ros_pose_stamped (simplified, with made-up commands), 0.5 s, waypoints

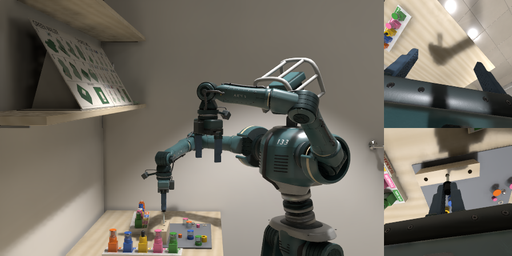R 421 -357 1007, 0 -1 -100, -46 -89 1, 12. L 488 130 1289, 0 0 -100, 0 100 0, 110. Base. Camera 1217 1366 1485, -48 -88 -7, -88 48 0
right_pose: {position: {x: 0.4205, y: -0.3567, z: 1.0071}, orientation: {x: 0.972, y: -0.235, z: 0.000, w: 0.006}}
right_gripper: {position: 0.0119}
left_pose: {position: {x: 0.4883, y: 0.1298, z: 1.2887}, orientation: {x: 0.000, y: -1.000, z: 0.000, w: 0.000}}
left_gripper: {position: 0.1100}
base: {forward: 0.0000, left: 0.0000, turn_left: 0.000}

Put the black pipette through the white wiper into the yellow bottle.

right_pose: {position: {x: 0.4236, y: -0.4577, z: 1.0419}, orientation: {x: 0.972, y: -0.236, z: 0.000, w: 0.007}}
right_gripper: {position: 0.0095}
left_pose: {position: {x: 0.4883, y: 0.1296, z: 1.2887}, orientation: {x: 0.000, y: -1.000, z: 0.000, w: 0.000}}
base: {forward: -0.0001, left: 0.0001, turn_left: 0.000}
